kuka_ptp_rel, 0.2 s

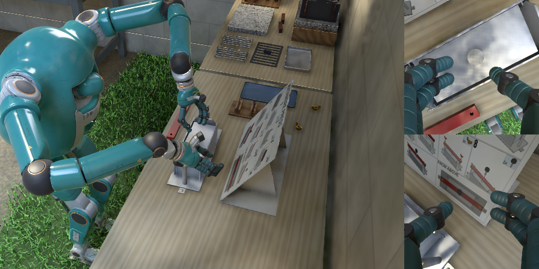R joints 76 68 -52 95 83 -42 92, 655 -174 179, 60 52 -61, 65 -76 0, 45, tips 0 -31 146, 12 30 146, -12 31 146. L joints 116 47 -91 97 -89 64 -44, 541 20 143, 28 -15 -95, -51 -86 -1, 43, tips 0 30 146, 12 -30 146, -12 -29 147. Torso joints 448. Base. Camera 828 -1018 1066, -18 72 -67, 96 27 3

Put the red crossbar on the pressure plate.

L: PTP_REL {A1 0.94, A2 4.59, A3 -1.01, A4 6.31, A5 -0.85, A6 2.46, A7 20.33}
L: GRIP(46.1)
L: SET_index({index_x 0.0, index_y -1.3, index_z 0.0})
L: SET_middle({middle_x 0.0, middle_y -2.0, middle_z 0.0})
